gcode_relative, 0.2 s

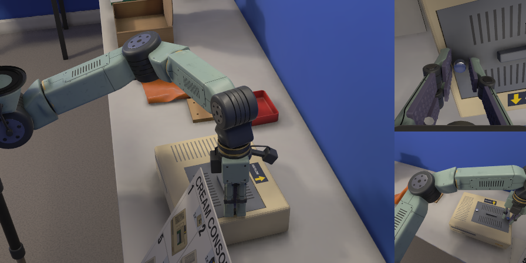R 681 -345 880, 0 0 -100, 20 98 0, 23. Camera 436 -1158 1706, 17 78 -60, 97 -24 -4

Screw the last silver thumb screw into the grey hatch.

G91 G1 X0.4 Y0.1 Z0.6 A0.1 B0.0 C23.6 S22.8
